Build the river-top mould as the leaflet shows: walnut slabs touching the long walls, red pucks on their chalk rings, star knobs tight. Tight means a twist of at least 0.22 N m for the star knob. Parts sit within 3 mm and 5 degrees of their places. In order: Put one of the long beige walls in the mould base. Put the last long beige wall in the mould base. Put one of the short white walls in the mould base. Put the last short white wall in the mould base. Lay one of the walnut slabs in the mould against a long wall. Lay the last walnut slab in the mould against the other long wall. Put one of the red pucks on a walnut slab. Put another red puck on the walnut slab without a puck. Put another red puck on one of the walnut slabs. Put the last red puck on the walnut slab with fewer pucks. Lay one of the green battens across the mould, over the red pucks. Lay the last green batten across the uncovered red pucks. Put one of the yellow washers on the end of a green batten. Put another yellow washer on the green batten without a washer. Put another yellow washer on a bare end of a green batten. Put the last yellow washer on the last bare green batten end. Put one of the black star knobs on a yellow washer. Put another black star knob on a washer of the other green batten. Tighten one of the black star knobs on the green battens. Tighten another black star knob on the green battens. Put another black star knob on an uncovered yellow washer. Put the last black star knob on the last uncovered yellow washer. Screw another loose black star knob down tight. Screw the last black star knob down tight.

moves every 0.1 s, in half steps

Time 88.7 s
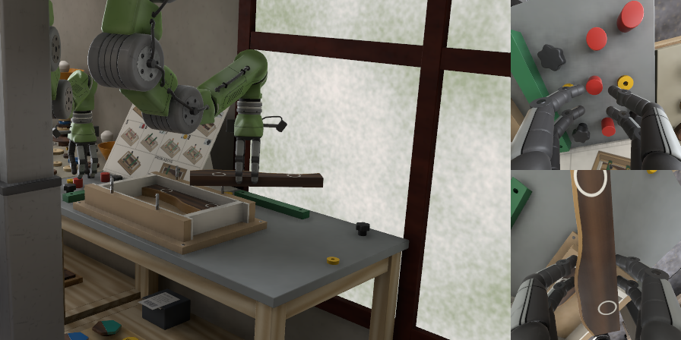C514 R496606641500599488493488401048t519468646i518533646m482537646r482462646e460558580 L377632728500600500447501585034t518525646i518475647m482475647r482525647e377567651

R389480573503556501500e487488536 Le501502502
R382480560503554501500e480478526 Le501504502
R377480548503552501500e475480519
R371482535501550502500e472484512 Le501502502
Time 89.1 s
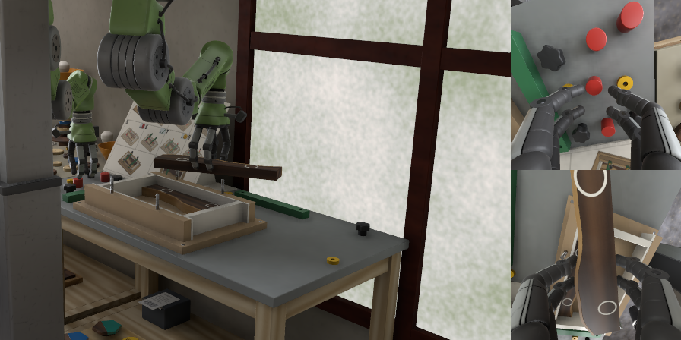C514 R471603653497599490457489410048t519468646i518533646m482537646r482462646e456555585 L376632728501600500447501585034t518525646i518475647m482475647r482525647e377568651

R371486528502548504500e472494510
R377496523501546502500e472508512 Le501498502
R391512520503540501500e477518512
R413532515501534502500e480528509 Le501492502
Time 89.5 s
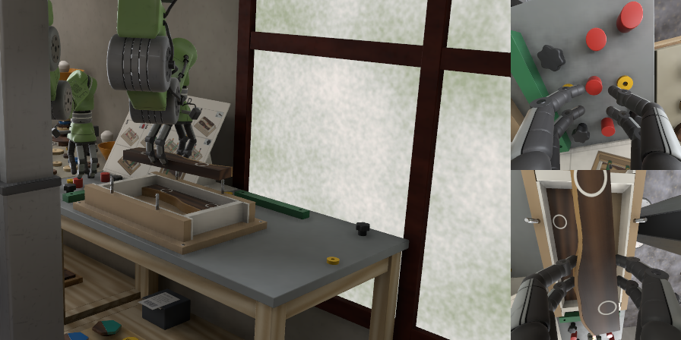C514 R447604658494599491432490428048t519468646i518533646m482537646r482462646e450556588 L376632728501600500447501585034t518525646i518475647m482475647r482525647e377568651

R437552509502524504500
R459562506501516502500
R478564500503508501500
R491552499
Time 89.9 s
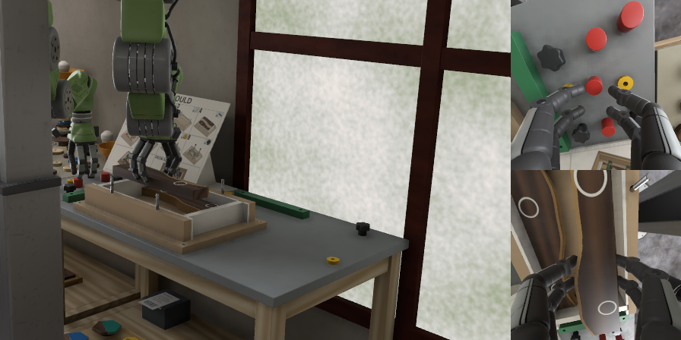C514 R439616660493599492425489435048t519468646i518533646m482537646r482462646e448563588 L376632728501600500447501585034t518525646i518475647m482475647r482525647e377567651

R499532498
hold
hold
hold
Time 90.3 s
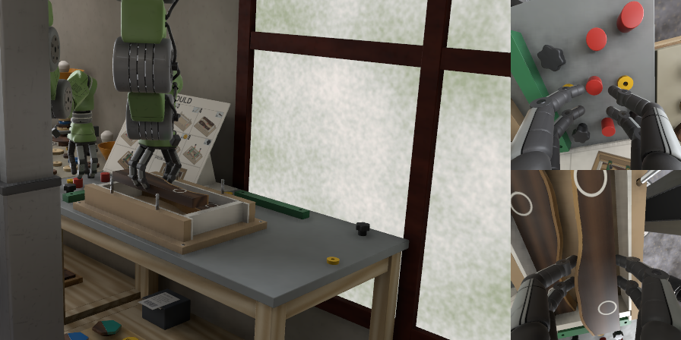C514 R439619660492599493425489435048t519468646i518533646m482537646r482462646e448564588 L376632728501600500447501585034t518525646i518475647m482475647r482525647e377567651

hold
R502500495501500502500
R502504495502500504500
R502508495
R501510497
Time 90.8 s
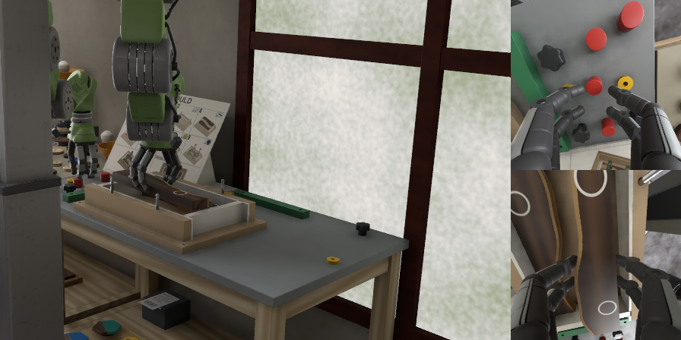C514 R439620660491599493425489435048t519468646i518533646m482537646r482462646e448565587 L376632728501600500447501585034t518525646i518475647m482475647r482525647e377567651

R503506497
R504502494
R502502495499500498500
R500506496498500496500
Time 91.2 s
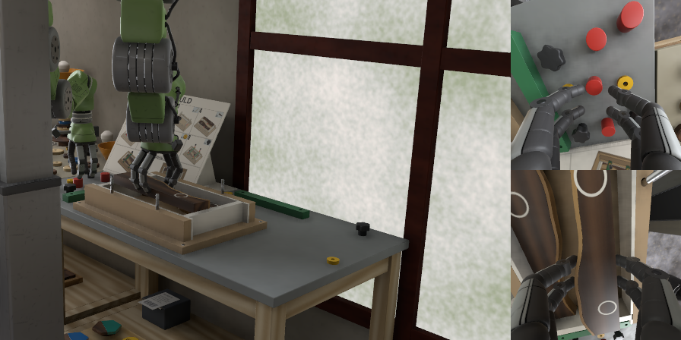C514 R440622659491599493425489435048t519468646i518533646m482537646r482462646e448565586 L376632728501600500447501585034t518525646i518475647m482475647r482525647e377567651

R498510496
R499512498
hold
hold
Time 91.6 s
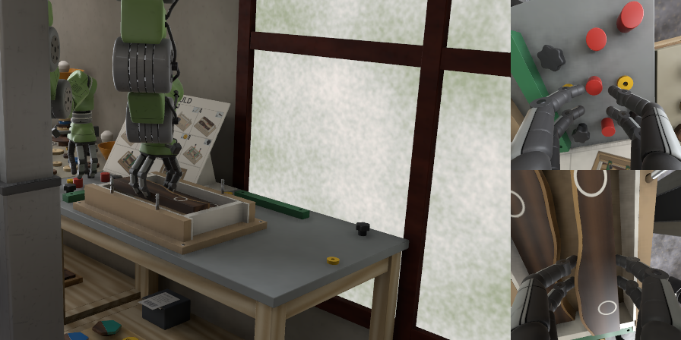C514 R440624659492599492425489435048t519468646i518533646m482537646r482462646e448566587 L376632728501600500447501585034t518525646i518475647m482475647r482525647e377567651

hold
R499498498
R499500498
R499510498
R499522498
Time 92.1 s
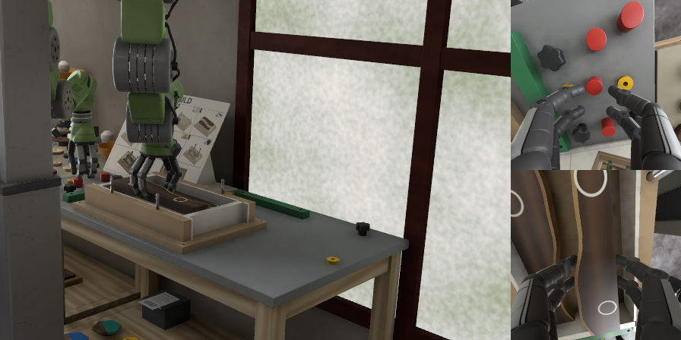C514 R440625660492599493425489435048t519468646i518533646m482537646r482462646e448566587 L376632728501600500447501585034t518525646i518475647m482475647r482525647e377567651

R499534498
R499536498
R499530498
R499522498t499519494i501470490m501469491r501533491
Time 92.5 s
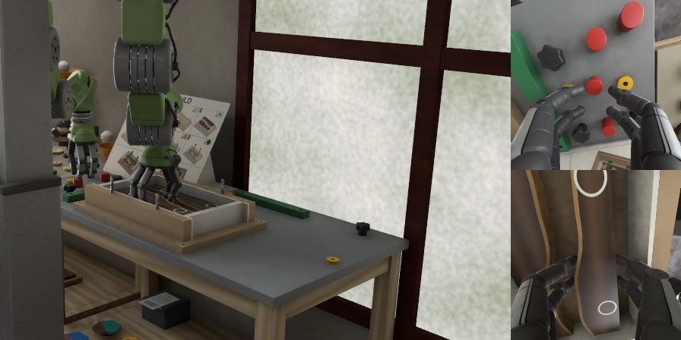C514 R439632660492599492425489435048t519468646i518533646m482537646r482462646e448568587 L376632728501600500447501585034t518525646i518475647m482475647r482525647e377567651

R501512497t500506499i500489498m500489499r500512499
Rt500499500i500501500m500501500r500499500
Rt500499500i500501500m500501500r500499500
R499498498498504501500
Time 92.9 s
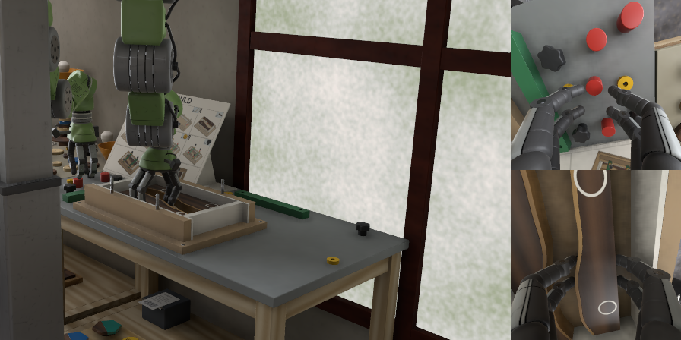C514 R439634660492599493425489435053t519466646i518535646m482539647r482460647e448568587 L376632728501600500447501585034t518525646i518475647m482475647r482525647e377567651

R494490500490514513500t500499500i500501500m500500499r500499500
R489482505482524525500t500497500i500503500m500502500r500497500
R493480505475520534500t500489500i500510500m500509500r500491500
R498482501474510537500t500489500
